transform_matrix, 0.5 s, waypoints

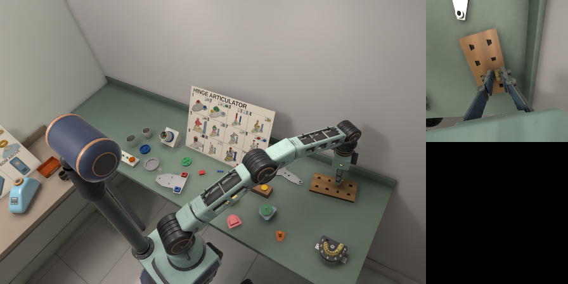R 680 -220 48, 0 0 -100, 93 38 0, 21. Base. Camera -72 -551 1191, 36 58 -73, 72 -67 -18
matrix: -0.378 0.926 -0.001 0.680 0.926 0.378 -0.003 -0.220 -0.002 -0.002 -1.000 0.048; gripper: 0.021
base: 0.000 0.000 0.000

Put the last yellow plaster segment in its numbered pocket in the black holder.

matrix: -0.376 0.927 0.002 0.680 0.927 0.376 -0.003 -0.220 -0.003 0.001 -1.000 0.040
